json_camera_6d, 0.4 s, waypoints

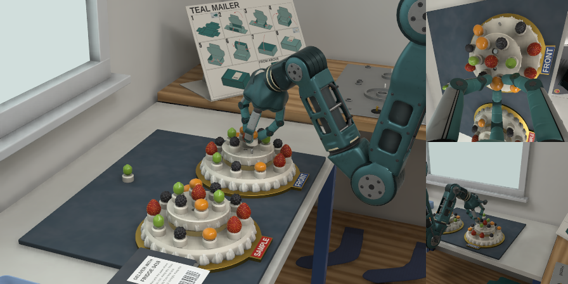R 90 -20 1418, -22 75 62, 58 62 -53, 21, tips 0 -19 152, 16 9 152, -16 9 152. Base. Camera 684, 1 -92 -40
{"arm": {"position": [0.090, -0.020, 1.418], "rotation": [0.783, -0.242, 0.573, 0.581, 0.615, -0.533], "gripper": 0.021, "thumb": [0.000, -0.019, 0.152], "index": [0.016, 0.009, 0.152], "middle": [-0.016, 0.009, 0.152]}, "base": [0.000, 0.000, 0.000]}

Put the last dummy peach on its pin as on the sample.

{"arm": {"position": [0.091, -0.014, 1.422], "rotation": [0.784, -0.244, 0.572, 0.580, 0.616, -0.533], "gripper": 0.006, "thumb": [0.000, -0.011, 0.148], "index": [0.005, 0.003, 0.146], "middle": [-0.005, 0.003, 0.146]}, "base": [0.000, 0.000, 0.000]}
